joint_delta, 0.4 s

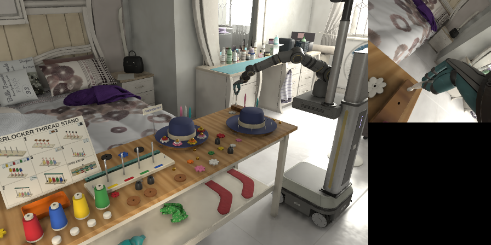R joints -60 54 -28 70 -9 35 56, 537 357 133, 0 0 -100, 100 -4 0, 0, tips 13 31 104, 20 42 106, 5 44 105. Torso joints 548. Base. Camera -788 1922 784, 72 -57 -40, -63 -78 -2

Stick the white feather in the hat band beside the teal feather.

Rt501513495i498495497m499495498 B500500500
